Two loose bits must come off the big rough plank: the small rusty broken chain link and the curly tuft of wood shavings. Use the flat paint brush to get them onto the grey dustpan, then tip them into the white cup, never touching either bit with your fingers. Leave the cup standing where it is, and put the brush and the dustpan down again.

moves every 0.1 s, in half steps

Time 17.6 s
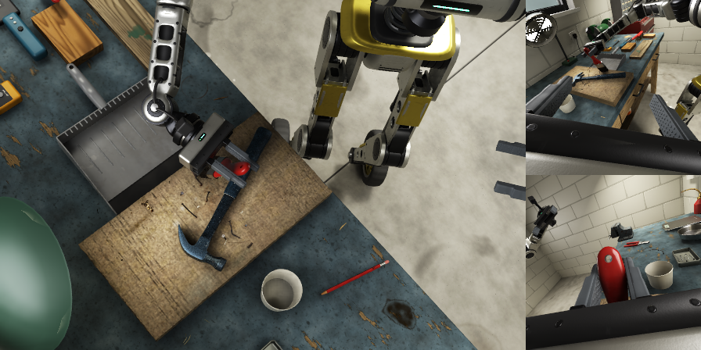C568 R532779354581502441442511420030e499752452 L644754356407522528535541584110e727778395

R444500563
R435496570
R441472549
R458450513500500500500
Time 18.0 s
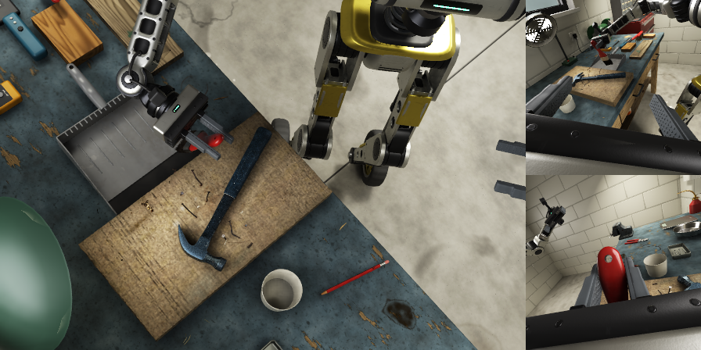C568 R520775366581503441441511420030e500746460 L644754356407522528535541584110e727778395

R470460475500504503500
R478482444498508504500
R475494415495512503500
R469494397493516505500
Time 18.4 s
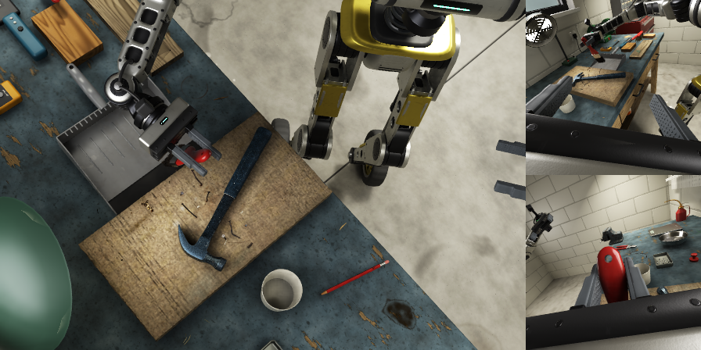C568 R514771352577503436436507423030e499750453 L644754356407522528535541584110e727778395

R466492389495518506500e507528417
R466492389495518506500
R471500396495518506500
R478514410496516505500
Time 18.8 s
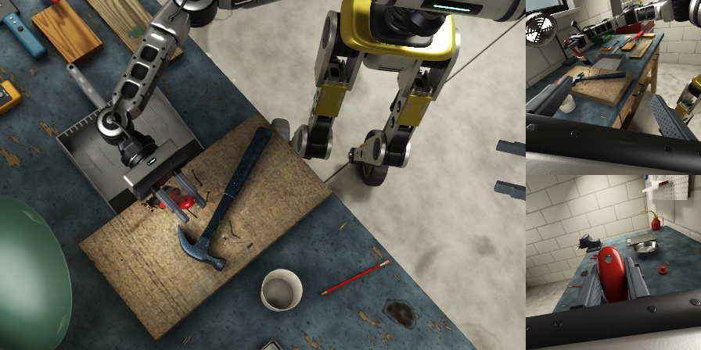C568 R507771329568504427427502432030e503756434 L644754356407522528535541584110e727778395

R492526440498510504500
R504536468
R506538488
R500532500
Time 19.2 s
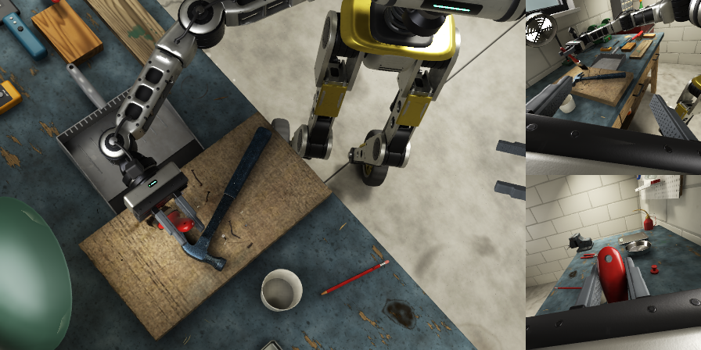C568 R507778323566504425425500434030e507761425 L644754356407522528535541584110e727778395

R482518520
R464504542
R444500563
R438496575
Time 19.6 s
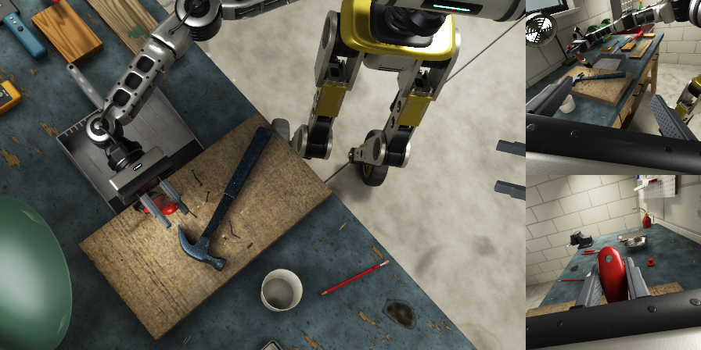C568 R498780333566504425425500434030e505761429 L644754356407522528535541584110e727778395

R460474565
R489454544
R503464522
hold
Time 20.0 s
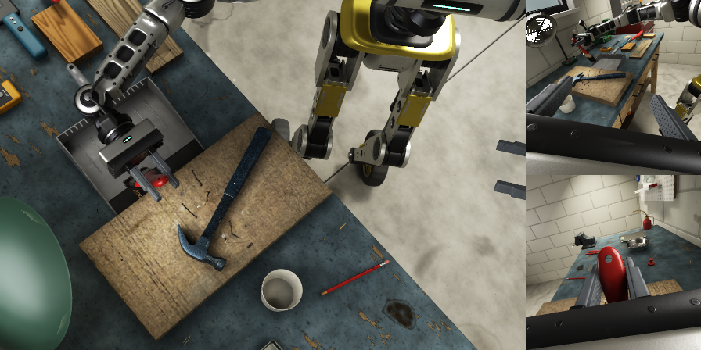C568 R495773342566504425425500434030e502757439 L644754356407522528535541584110e727778395

R499500498
hold
R503498500
R516498501501500502500
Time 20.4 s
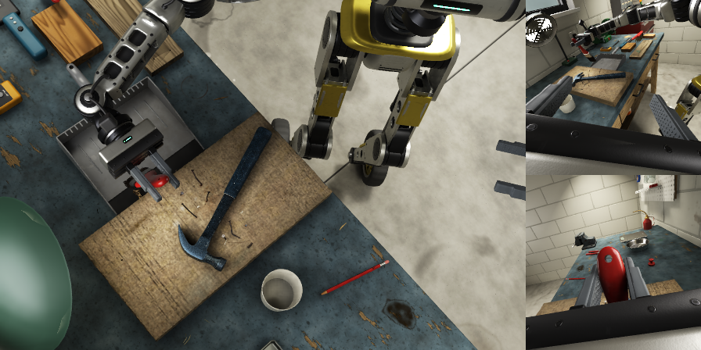C568 R496773341566504425425500434030e502756439 L644754356407522528535541584110e727778395

R533496501505502504500
R560492502511502509500
R583490503515500511500
R594496502518502515500
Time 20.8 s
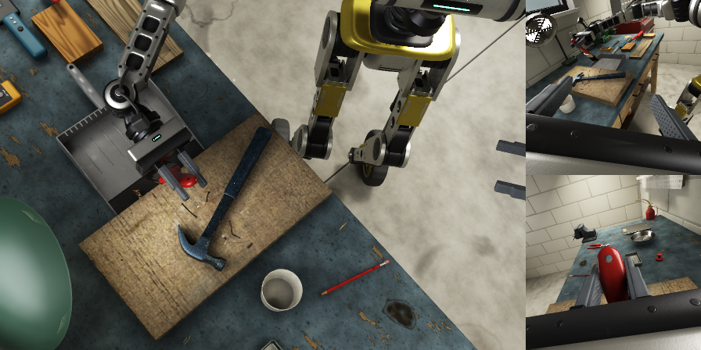C568 R510772342564516425424501435030e500752448 L644754356407522528535541584110e727778395

R598508500519502516500
R601522498523502518500
R601538495527502520500
R599546494527502520500
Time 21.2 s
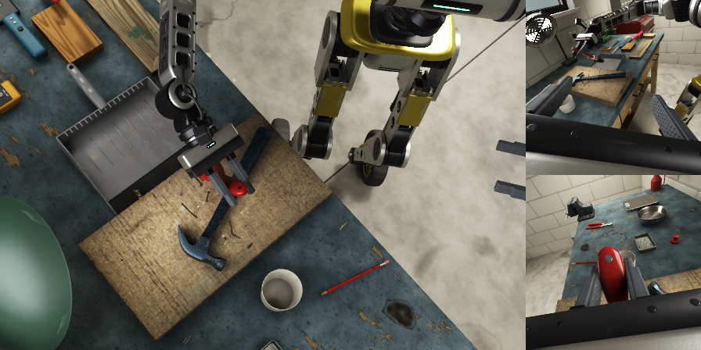C568 R532778341559538429423501437030e499749452 L644754356407522528535541584110e727778395

R594550495527502520500
R592554499528502519500
R590558500529504521500e504506451
R587558502528504522500e507500441
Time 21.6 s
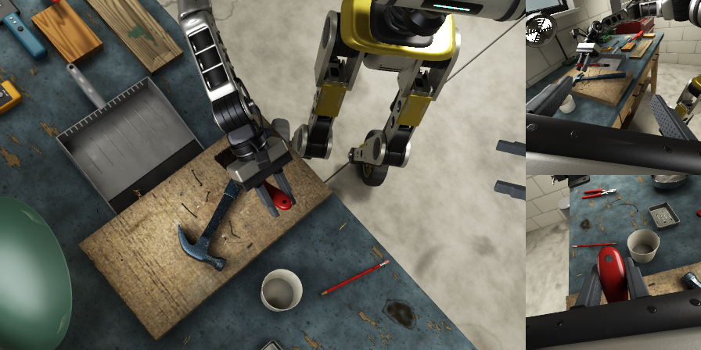C568 R553789341550560438421502438030e500751444 L644754356407522528535541584110e727778395

R584558505528504522500e513506435
R580560510528504522500e520514427
R577560512528504522500e525512424
R574562514527504520500e531512422
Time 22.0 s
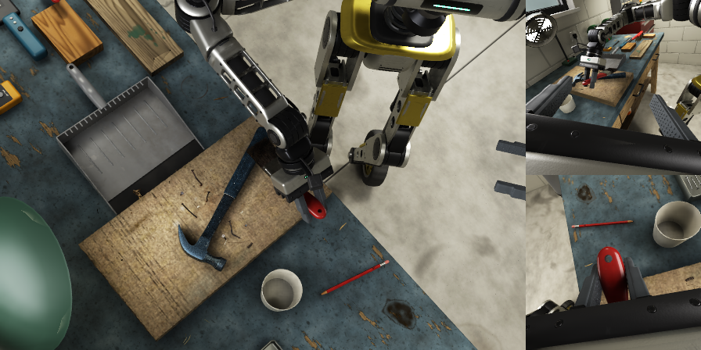C568 R571803343538579451420501440030e504753428 L644754356407522528535541584110e727778395

R565566516525504522500e536512423
R546574517523504518500
R525578514520502515500
R506576513514502510500
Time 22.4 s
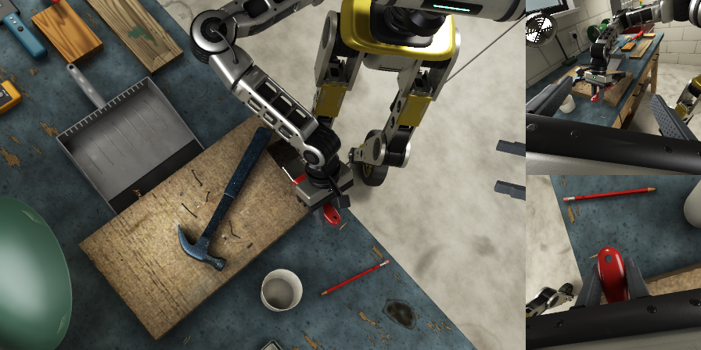C568 R580819346526590464418500442030e512757414 L644754356407522528535541584110e727778395

R497564510509502506500
R496540505505500504500
R497518502
hold
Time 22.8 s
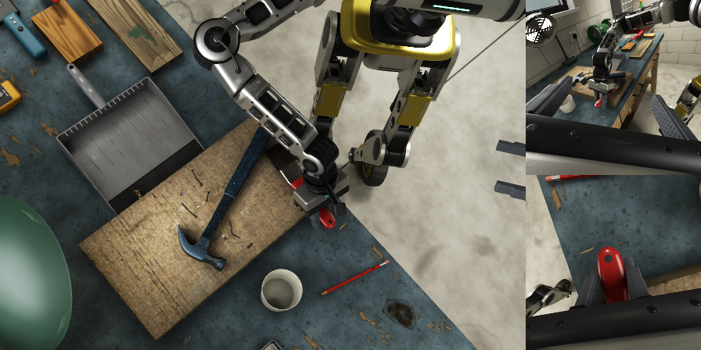C568 R579827347523591467418500443030e514761413 L644754356407522528535541584110e727778395

R500500500
hold
hold
R500500500500500500514
hold
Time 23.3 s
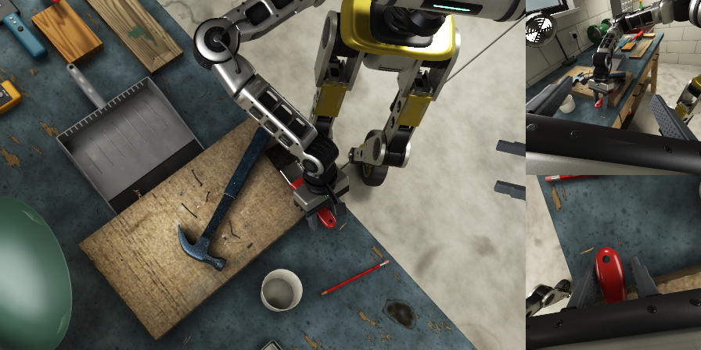C568 R579827347524591466418500443044e514761413 L644754356407522528535541584110e727778395

hold
hold
R498498501
R496488505
R494474509
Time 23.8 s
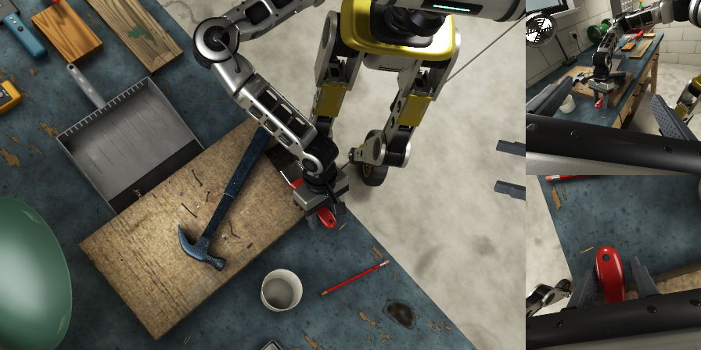C568 R578826348524591467418500443044e513760413 L644754356407522528535541584110e727778395

R487452519
R478434528
R471424535
R464424540500500500540
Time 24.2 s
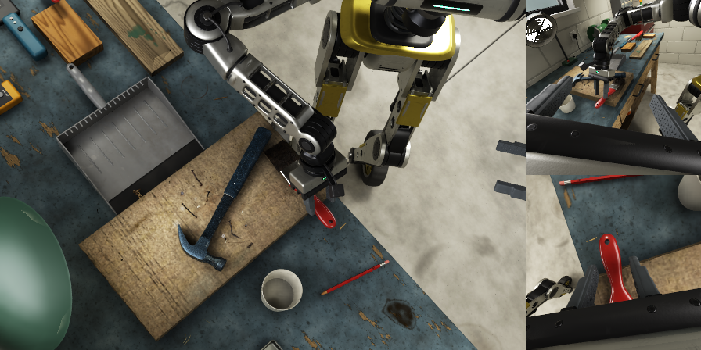C568 R574813353523591466418500443044e508755420 L644754356407522528535541584110e727778395

R449434538500500500540
R432448535502498499525
R416468530502496499500
R404482526500496500500
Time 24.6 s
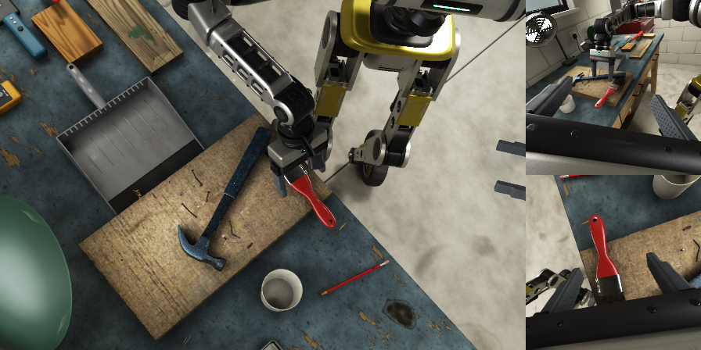C568 R560801361524591467419500442090e502750436 L644754356407522528535541584110e727778395

R397490523
R397490523500496500500
R397490523
R396488522500496500500
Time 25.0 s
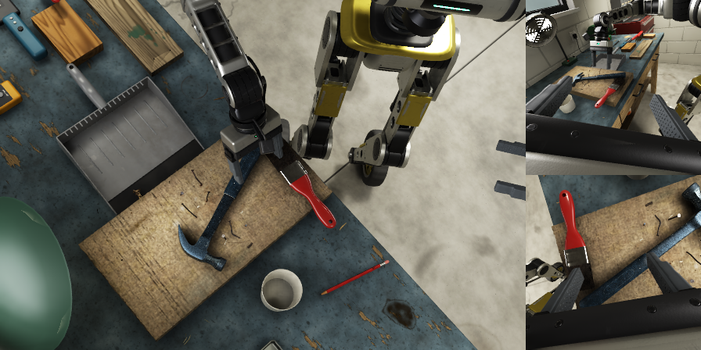C568 R537798366525591467420500440090e499748453 L644754356407522528535541584110e727778395

R396488522500496500500
R397490523500496500500
R397490523
R397490523498496501500
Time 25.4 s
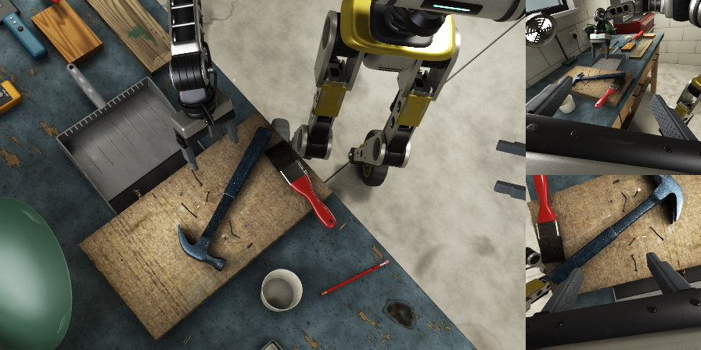C568 R514796372527591468422501438090e500747461 L644754356407522528535541584110e727778395

R397490523e501506512 Le501500502
R397488523500496500500
R400488521500496500500
R407492521501496502500
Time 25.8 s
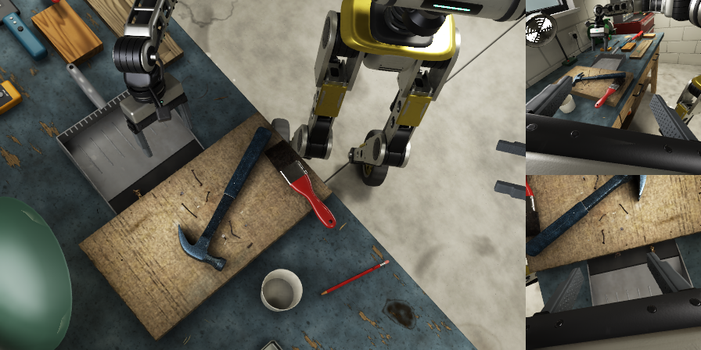C568 R491793377528590468424501435090e500747462 L644754356407522528535541584110e727778395

R428494516
R455496509
R479498505
hold
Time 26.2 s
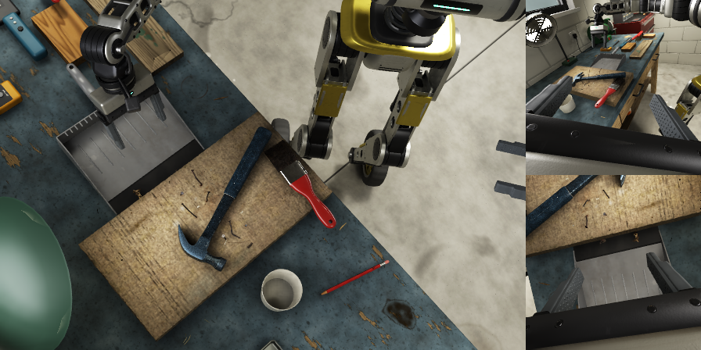C568 R480792379528591468424500434090e500747460 L644754356407522528535541584110e727778395

R500500500500498500500
hold
hold
R489506512500500500470
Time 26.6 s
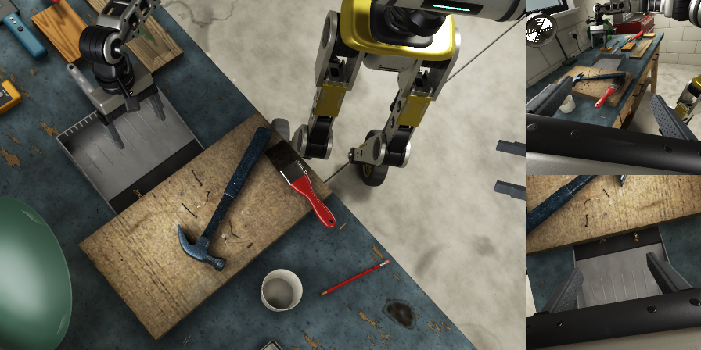C568 R480792379528591468425500434090e499747459 L644754356407522528535541584110e727778395

R473512528
R454522549501500502500
R441530569
R432534577501500502500
